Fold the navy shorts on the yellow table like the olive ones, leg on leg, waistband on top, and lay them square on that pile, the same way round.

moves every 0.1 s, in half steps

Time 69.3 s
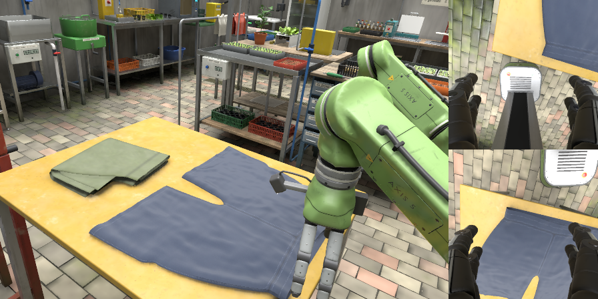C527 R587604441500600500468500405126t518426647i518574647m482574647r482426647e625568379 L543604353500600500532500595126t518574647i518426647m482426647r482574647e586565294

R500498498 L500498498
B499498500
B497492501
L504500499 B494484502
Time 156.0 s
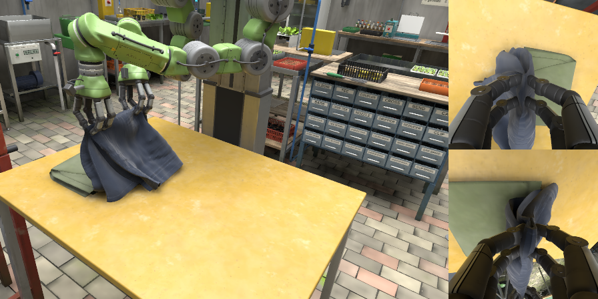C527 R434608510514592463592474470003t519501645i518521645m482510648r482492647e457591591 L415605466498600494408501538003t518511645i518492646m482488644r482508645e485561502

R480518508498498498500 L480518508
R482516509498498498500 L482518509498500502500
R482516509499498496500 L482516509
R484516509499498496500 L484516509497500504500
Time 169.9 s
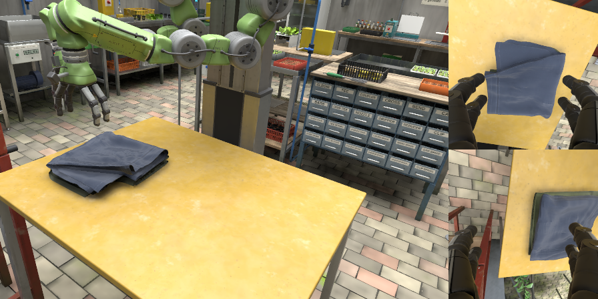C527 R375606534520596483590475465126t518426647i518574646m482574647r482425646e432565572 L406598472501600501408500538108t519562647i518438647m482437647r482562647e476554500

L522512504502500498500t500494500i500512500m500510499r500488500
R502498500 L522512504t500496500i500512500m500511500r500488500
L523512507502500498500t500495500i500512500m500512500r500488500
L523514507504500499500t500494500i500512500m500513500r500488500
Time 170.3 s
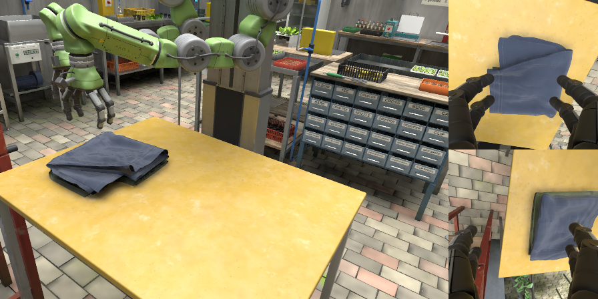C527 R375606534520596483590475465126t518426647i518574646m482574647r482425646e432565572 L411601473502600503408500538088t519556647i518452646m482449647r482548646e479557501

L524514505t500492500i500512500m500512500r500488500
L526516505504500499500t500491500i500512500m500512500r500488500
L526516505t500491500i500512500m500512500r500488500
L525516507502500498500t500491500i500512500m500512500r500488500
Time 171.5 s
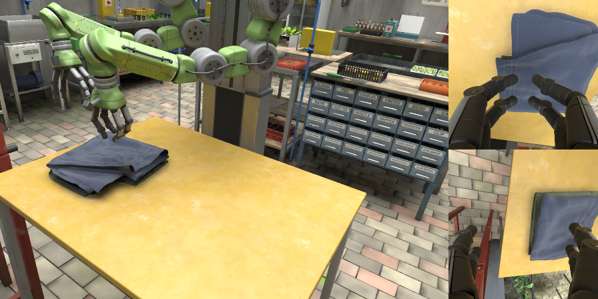C527 R375606534520596483590475465126t518426647i518574646m482574647r482425646e432565572 L426614477505599511408500538018t519519647i518485647m482484647r482515647e491566504

L525522507504500499500t500497500i500501500m500502500r500499500
L525522507504500499500t500495499i500505498m500506498r500495498
L523520507504500499500t500487496i500514494m500514494r500486494
L523520507t500500501i500496502m500496502r500504502
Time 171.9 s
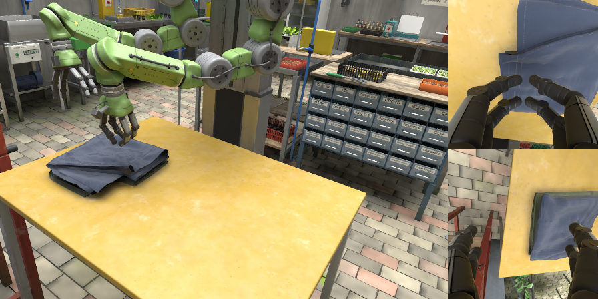C527 R375606534520596483590475465126t518426647i518574646m482574647r482425646e432565572 L430619478505599514408500538008t519515646i518490645m482490645r482510645e495569505

L523522507502500498500t500499500i500501500m500501500r500499500
L523522507505500497500t500505503i500489504m500492503r500508503
L521522506t500502501
L521522506502500498500
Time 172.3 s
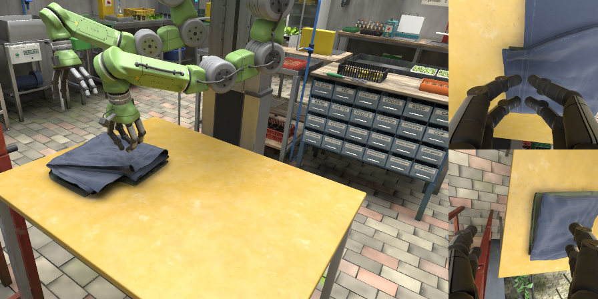C527 R375606534520596483590475465126t518426647i518574646m482574647r482425646e432565572 L435624480507598516408500538009t519514646i518488646m482488646r482512646e498572506

L519520506504500499500
L519520506
L520520504502500498500m500499500
L519520506502500498500
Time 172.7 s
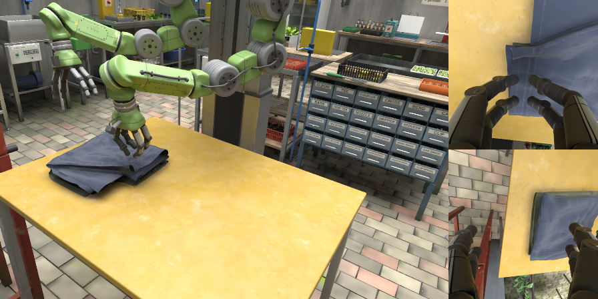C527 R375606534520596483590475465126t518426647i518574646m482574647r482425646e432565572 L439629481508598519408500538012t519514646i518486646m482486647r482514646e501575507

L517520505502500498500
L515518505502500498500
L513516505504500501500
L513516505
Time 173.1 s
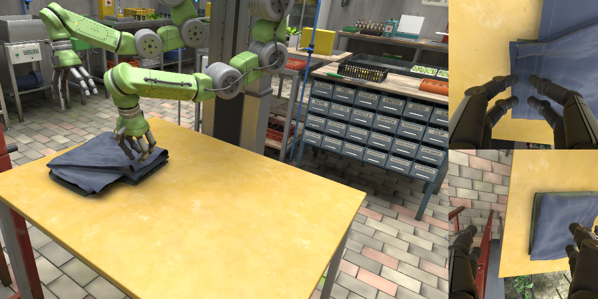C527 R375606534520596483590475465126t518426647i518574646m482574647r482425646e432565572 L442633482509597521408500538012t519514646i518486646m482486647r482514646e503577507

L513518505502500498500
L514516503
L512512502
L507506503502500500500
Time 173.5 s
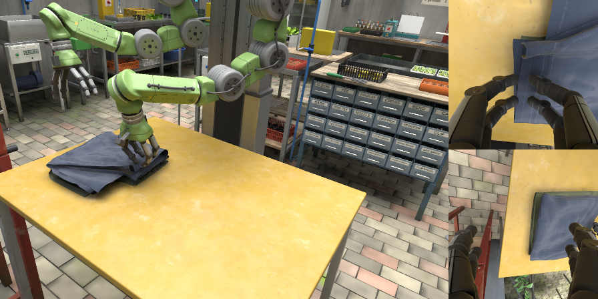C527 R375606534520597483590475465126t518426647i518574646m482574647r482425646e432565572 L444637483509597522408500538012t519514646i518486646m482486647r482514646e505579508

hold
hold
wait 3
L500500500
hold
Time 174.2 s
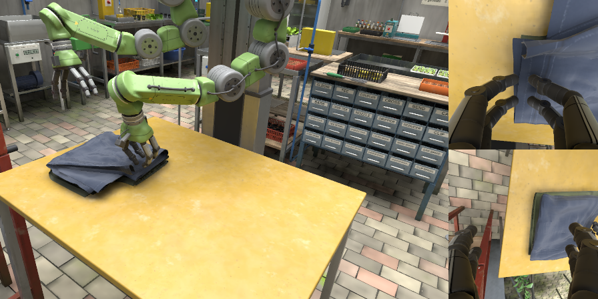C527 R375606534520597483590475465126t518426647i518574646m482574647r482425646e432565572 L444637483509597523408500538012t519514646i518486646m482486647r482514646e505579508

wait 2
L500500500
L496500497
L493500495
L493502495
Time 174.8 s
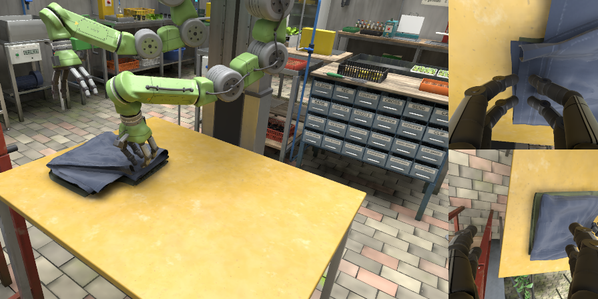C527 R375606534520597483590475465126t518426647i518574646m482574647r482425646e432565572 L443637483509597523408500538012t519514646i518486646m482486647r482514646e503579507

L493502497
L493502497
L493502497
L493500495
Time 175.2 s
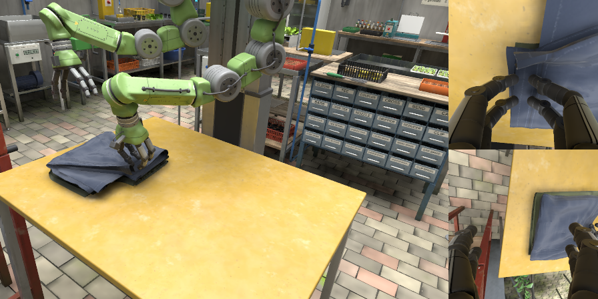C527 R375606534520597483590475465126t518426647i518574646m482574647r482425646e432565572 L440638481509597523408500538012t519514646i518486646m482486647r482514646e501579506

L493502495
L493502495
L495500495
L498502491
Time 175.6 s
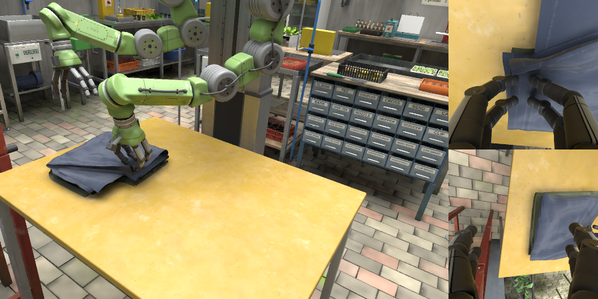C527 R375606534520597483590475465126t518426647i518574646m482574647r482425646e432565572 L439639480510597523408500538012t519514646i518486646m482486647r482514646e499578505

L498500489
L498500489
L498502489
L498502491
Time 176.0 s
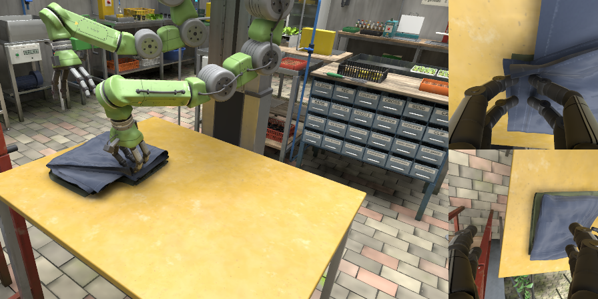C527 R375606534520597483590475465126t518426647i518574646m482574647r482425646e432565572 L438639478509597523408500538012t519514646i518486646m482486647r482514646e498578503

L500502492
L498500489
L498500489
L498502491
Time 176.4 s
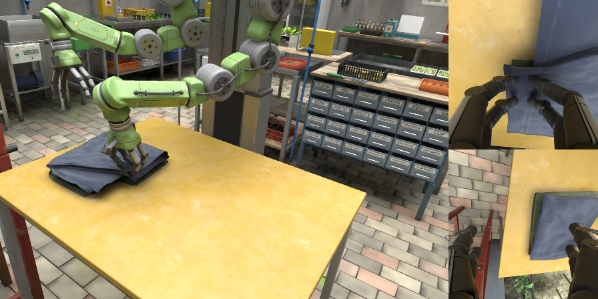C527 R375606534520597483590475465126t518426647i518574646m482574647r482425646e432565572 L437640475509597523408500538012t518514646i518486646m482486647r482514646e497577502

L498502491
L498500489
L500502490
L498502489
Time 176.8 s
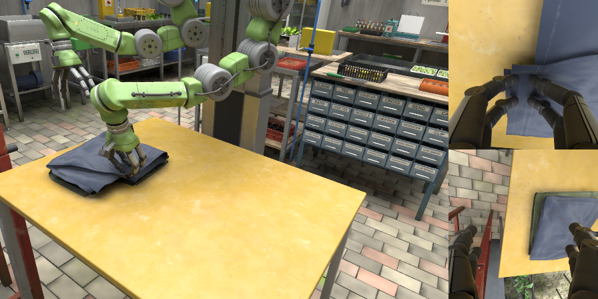C527 R375606534520597483590475465126t518426647i518574646m482574647r482425646e432565572 L436640474509597523408500538013t518514646i518486646m482486647r482514646e495577500

L498500489
L500500490
L498502491t500500501
L498502491
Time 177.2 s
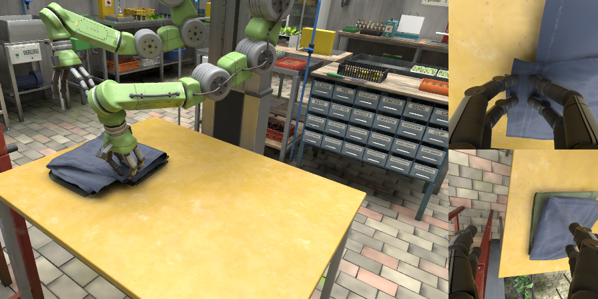C527 R375606534520597483590475465126t518426647i518574646m482574647r482425646e432565572 L435641471509597523408500538013t518514646i518486646m482486647r482514646e494576499

L498502489
L498502489
L498502489
L498500489t500500499
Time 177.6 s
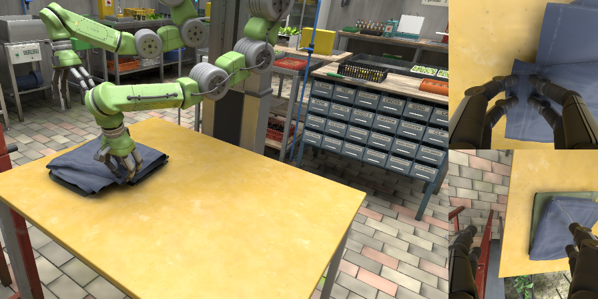C527 R375606534520597483590475465126t518426647i518574646m482574647r482425646e432565572 L434641469509597523408500538013t518514647i518486646m482486647r482514646e492575497

L500502492
L500504492
L498502491
L498502489t501500500
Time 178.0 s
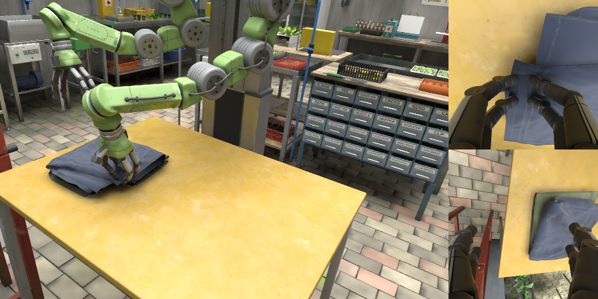C527 R375606534520597483590475465126t518426647i518574646m482574647r482425646e432565572 L433642467509597523408500539013t518515646i518486646m482486647r482514646e491575496

L500504490
L500504492
L499504494
L501502496
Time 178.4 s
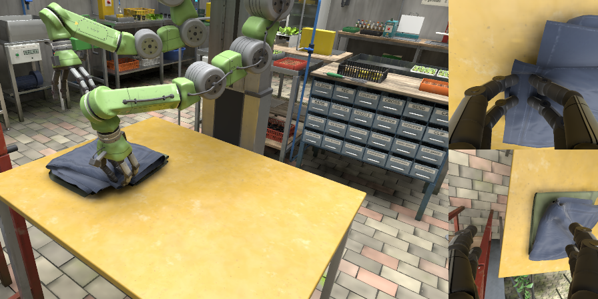C527 R375606534520597483590475465126t518426647i518574646m482574647r482425646e432565572 L432643465509597523408500538013t518515646i518486646m482486647r482514646e490574494

hold
hold
hold
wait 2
L502488500498500500500t500498500i500502500m500503500r500498500
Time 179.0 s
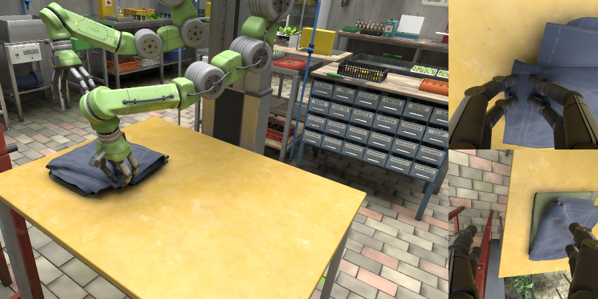C527 R375606534520596483590475465126t518426647i518574646m482574647r482425646e432565572 L432643465509597523408500538013t518515646i518486646m482486647r482514646e490574494

L504476501496500501500t500496499i500507498m500507498r500493498
L506472503495498503500t500486493i500521490m500521490r500479490
L507474505496498501500t500477488i500532481m500532481r500468481
L507476507496500501500t500481491i500526485m500526485r500474485
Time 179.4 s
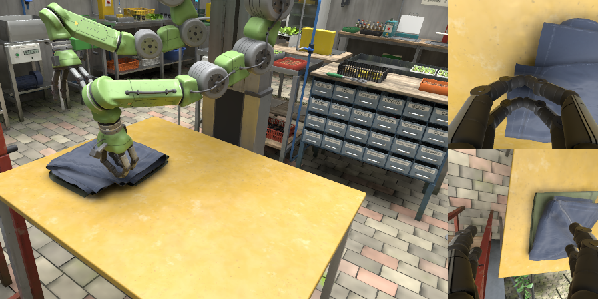C527 R375606534520596483590475465126t518426647i518574646m482574647r482425646e432565572 L433637465508598519407500538000t518507643i518496642m482495643r482505643e492574496

L505484505496502501500t500505502i500495503m500497502r500504502
L504494503t500498499i500505499m500507498r500493498
Lt500505502i500494503m500495502r500505502
Lt500497499i500503499m500505498r500495498
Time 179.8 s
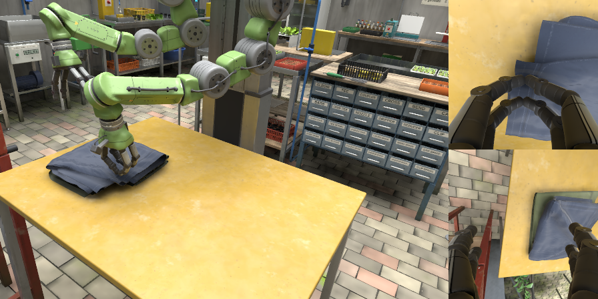C527 R375606534520596483590475465126t518426647i518574646m482574647r482425646e432565572 L433636466508598518408500538000t518510645i518494644m482493645r482507644e493574497

Lt500498500i500502500m500503499r500496499
L507498505498500502500i500502499m500503499r500497499
L512498512495500503500t500502501i500496501m500497501r500503501
L515496519495502503500t500505502i500492502m500493502r500507502
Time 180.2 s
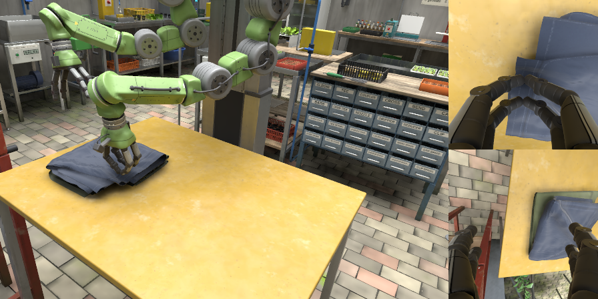C527 R375606534520596483590475465126t518426647i518574646m482574647r482425646e432565572 L434636467506599516408500539000t519509645i518493645m482492645r482508645e495575499

L516496521493502503500t500506502i500492502m500492502r500507502
L516498521491502502500
L518500524493502503500t500502500r500503501
L519500526493502505500m500499500
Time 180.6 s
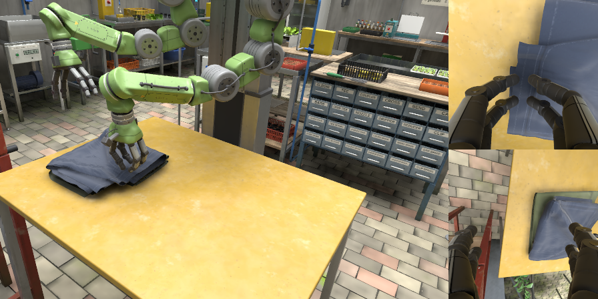C527 R375606534520596483590475465126t518426647i518574646m482574647r482425646e432565572 L437636472504599510408500540011t519514647i518487646m482486647r482514647e500578505

L519502528491502504500
L519506528491502504500
L519512528491504504500
L516514521491504504500
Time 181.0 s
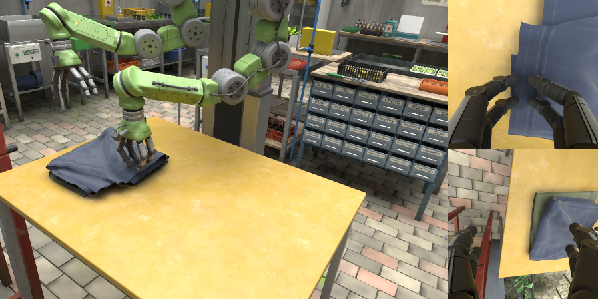C527 R375606534520596483590475465126t518426647i518574646m482574647r482425646e432565572 L441638478501600502409500542011t519514646i518486646m482486646r482514647e508582511

L511514516493502503500
L506516509
L503518505
L504514503
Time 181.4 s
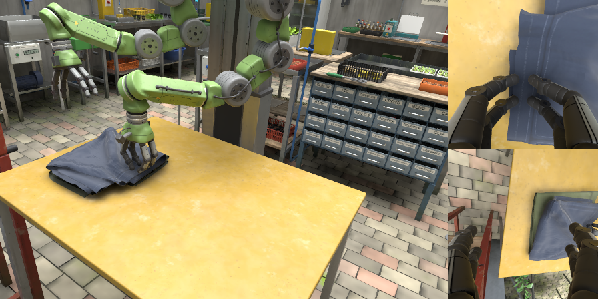C527 R375606534520597483590475465126t518426647i518574646m482574647r482425646e432565572 L442641480500600500409500542011t519514646i518486646m482486646r482514647e511584513

hold
hold
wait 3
L502502500
hold
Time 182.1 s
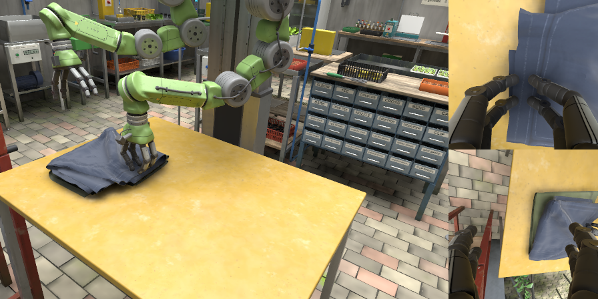C527 R375606534520597483590475465126t518426647i518574646m482574647r482425646e432565572 L442642480500600500409500543011t518514646i518486646m482486646r482514647e511585513

L502504502
hold
L504502501t500501500
L504502501t500501501r500501500
hold
Lr500501500
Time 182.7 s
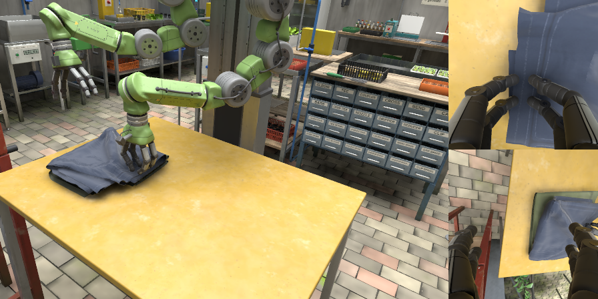C527 R375606534520597483590475465126t518426647i518574646m482574647r482425646e432565572 L442643480500600500409500542012t518514647i518486646m482486646r482514646e511585514

Lr500501500
L502502500
Lr500501500
hold
hold
Lt500501500
Lr500501501
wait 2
L503500505
L504500509498498500500
L504500511
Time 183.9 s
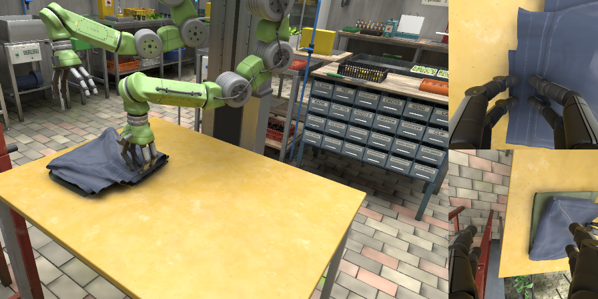C527 R375606534520597483590475465126t518426647i518574646m482574647r482425646e432565572 L442643480500600500409500542012t518515647i518486646m482486646r482515646e511585514

L504500513500498500500
L504502513
L502500513500498502500
L502500511500496500500
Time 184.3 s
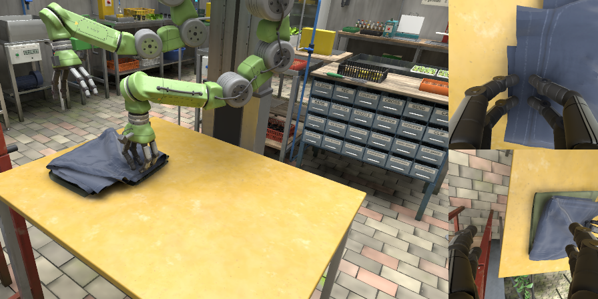C527 R375606534520597483590475465126t518426647i518574646m482574647r482425646e432565572 L442643483500600500409500541012t519515647i518486646m482486646r482514646e512586515

L504500511
L502500513502498500500
L502500513t500500499
L504500511500498500500
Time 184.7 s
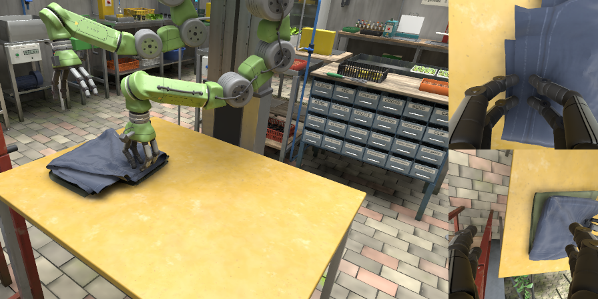C527 R375606534520597483590475465126t518426647i518574646m482574647r482425646e432565572 L442643485500600500408500539012t519515647i518486646m482486646r482514646e513586516

L504500511500496500500
L502500511500496500500
L502500511i500501500m500501500r500499500
L504500511500498500500t500497499i500506498m500506498r500494498
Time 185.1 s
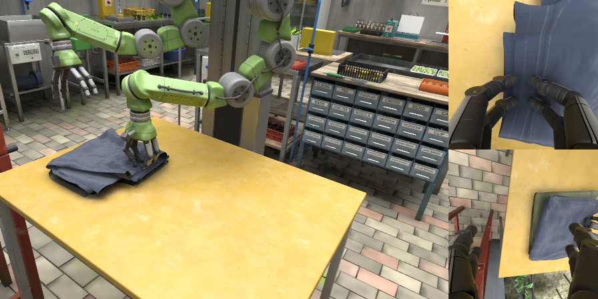C527 R375606534520597483590475465126t518426647i518574646m482574647r482425646e432565572 L442643487500600500407500537012t519514646i518486646m482486646r482514646e513586516

L504500511t500494498i500511496m500511496r500489496
L503500507500498500500
L502500502i500505498m500506498r500495498
Lt500500501i500500501m500501501r500499501
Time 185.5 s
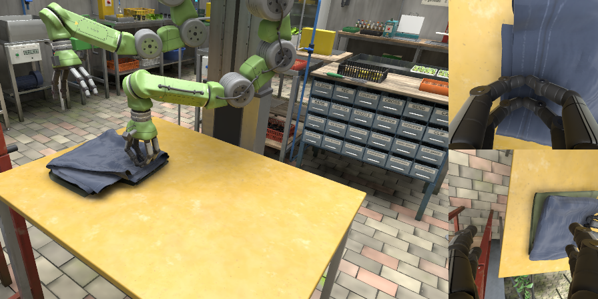C527 R375606534520597483590475465126t518426647i518574646m482574647r482425646e432565572 L442643489500600500406500535000t519509644i518495643m482494644r482506644e514586517

Lt500501501i500498501m500499501r500501501
Lt500502501i500497502m500498501r500502501
Lt500501501r500502501
L502500500t500501501i500497502m500498501
L502502500t500501501r500502501
L502504500
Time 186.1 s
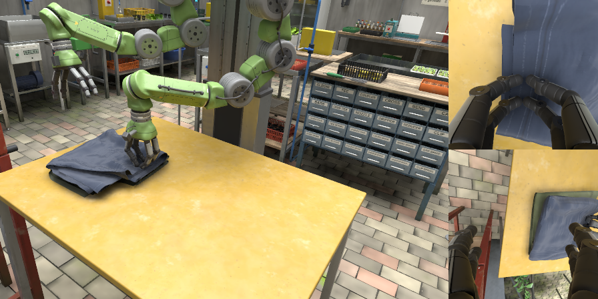C527 R375606534520597483590475465126t518426647i518574646m482574647r482425646e432565572 L442643489500600500406500535003t519511646i518492646m482491645r482508645e514586517

hold
L502504500r500502501
L502504502
L503504505
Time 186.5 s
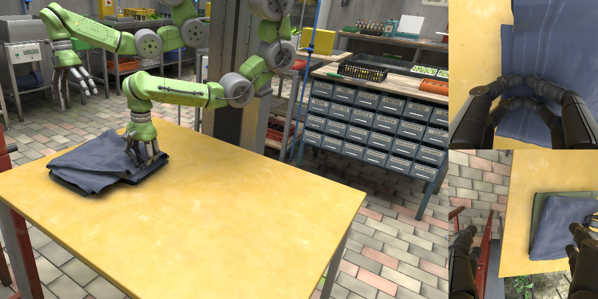C527 R375606534520597483590475465126t518426647i518574646m482574647r482425646e432565572 L442644489500600500406500535003t519511646i518491646m482491646r482508645e514587517

L503502507
L502502509500498500500
L504502511m500499501
L504502511500498500500
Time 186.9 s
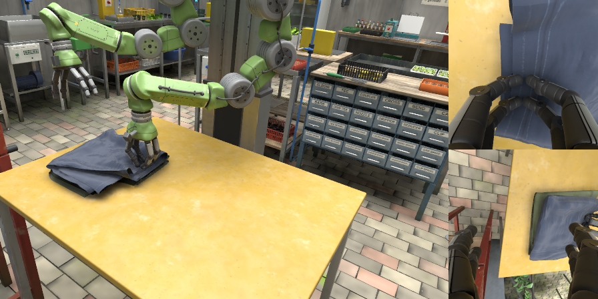C527 R375606534520597483590475465126t518426647i518574646m482574647r482425646e432565572 L442644490500600500406500534003t519511646i518491646m482491646r482508645e514587517

L504500511
L504502511500498500500
L504502511
L504502511502498500500
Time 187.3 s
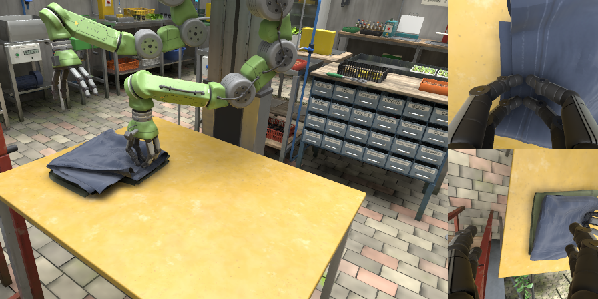C527 R375606534520597483590475465126t518426647i518574646m482574647r482425646e432565572 L442644492500600500406500533003t519511646i518491646m482491646r482508645e515587518

L504502513
L504504513500498500500
L502504511
hold
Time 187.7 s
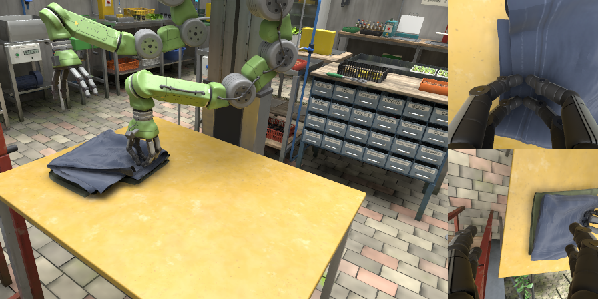C527 R375606534520597483590475465126t518426647i518574646m482574647r482425646e432565572 L442644494500600500405500532003t519510646i518491646m482491646r482508645e516587518

L503502505
hold
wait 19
L503488505
L503476505
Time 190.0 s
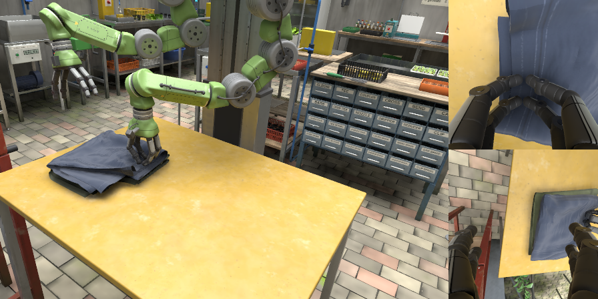C527 R375606534520597483590475465126t518426647i518574646m482574647r482425646e432565572 L443643494500600500405500532003t519511646i518491646m482491646r482508645e516587519

L502470502
L502468500
L502468500t500503501i500495501m500496501r500505501
L502472498m500495501r500505501
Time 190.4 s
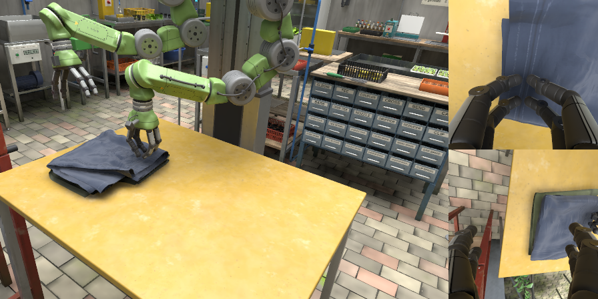C527 R375606534520596483590475465126t518426647i518574646m482574647r482425646e432565572 L443636494500600500405500532007t519513646i518489646m482489647r482511646e515585518

L502482498m500496500
hold
hold
Lm500499500
L502498502t500502500i500498500m500498500r500502500
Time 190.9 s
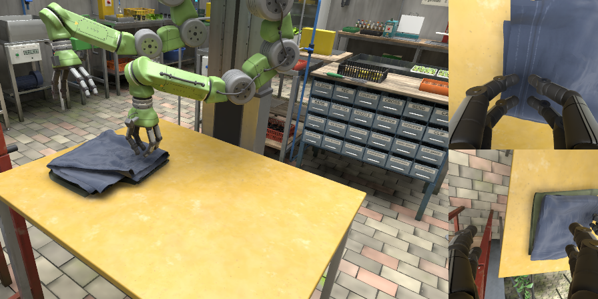C527 R375606534520597483590475465126t518426647i518574646m482574647r482425646e432565572 L443635494500600500405500532011t519514647i518486647m482486647r482514647e515584518

L502488502t500508500i500492500m500492500r500508500
L502476500t500513500i500487500m500487500r500513500
L502470500t500517500i500483500m500483500r500517500
L504468501t500518500i500481500m500481500r500519500
